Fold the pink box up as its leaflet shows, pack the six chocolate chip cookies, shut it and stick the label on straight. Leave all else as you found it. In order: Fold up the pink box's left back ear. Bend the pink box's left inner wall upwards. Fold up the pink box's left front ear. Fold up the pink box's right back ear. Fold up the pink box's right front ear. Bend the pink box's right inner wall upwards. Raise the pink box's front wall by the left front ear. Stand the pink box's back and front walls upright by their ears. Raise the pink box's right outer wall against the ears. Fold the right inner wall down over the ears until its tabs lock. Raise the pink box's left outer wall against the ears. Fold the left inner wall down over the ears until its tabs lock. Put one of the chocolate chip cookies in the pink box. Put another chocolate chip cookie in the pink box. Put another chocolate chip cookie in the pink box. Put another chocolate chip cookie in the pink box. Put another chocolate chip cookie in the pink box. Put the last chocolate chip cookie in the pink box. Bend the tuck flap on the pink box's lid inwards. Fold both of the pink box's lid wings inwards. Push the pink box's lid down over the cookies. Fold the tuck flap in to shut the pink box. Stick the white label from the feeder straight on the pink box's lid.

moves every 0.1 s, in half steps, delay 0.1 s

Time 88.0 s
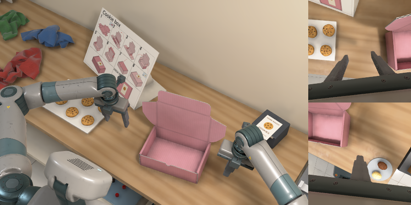C548 R556855480484598514591520463000e597811394 L452864550506598517592501461076e364801524

R513498501502498499500 L507498491500498500500 B499510494
R513498500502498499500 L507498491500498500500 B499509495
R513500500 L508498493 B499508495
R509498501500498500500 L504498494500498500500 B499506496
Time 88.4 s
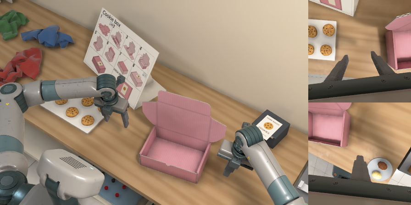C548 R556855480484598515591520464000e594811392 L452865550506598517592501461076e364801527

B500504497
R502498499 B500503499
hold
L499498498
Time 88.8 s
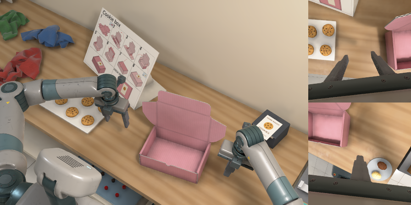C548 R556855480484598515591520464000e593811392 L452865550506598517592501461076e364801528

hold
hold
L461500532500494500500
L421504564500488500500
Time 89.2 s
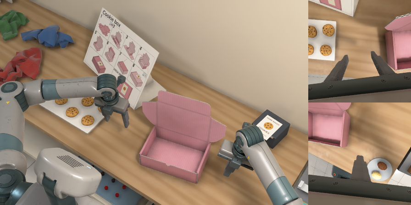C548 R556855480484598515591520464000e593811392 L452864550506598517592501461076e363801527

L383508582499484498500
L371510576499484498500
L362514565499482498500e407498469
L365522557500482500500e415498468
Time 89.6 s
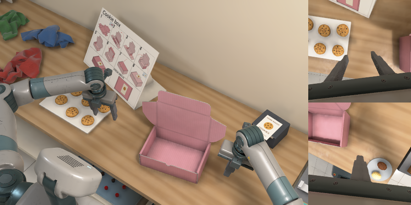C548 R556855480484598515591520464000e593811392 L434866563505599516595500469076e348801523

L388548548502482499500e436508473
L417572542502484499500
L454564526500488500500
L480536514
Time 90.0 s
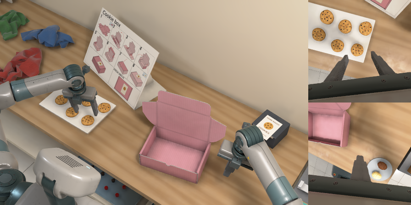C548 R556855480485598515591520463000e593811392 L415875572504599517598499479076e338803519

L496508501
L499498498503500501500
hold
hold
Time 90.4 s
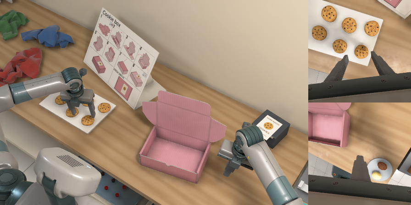C548 R556855480484598515591520464000e593811392 L414878573504599517598500481076e338804518

L506530500
L513560501
L513574500
L508560499
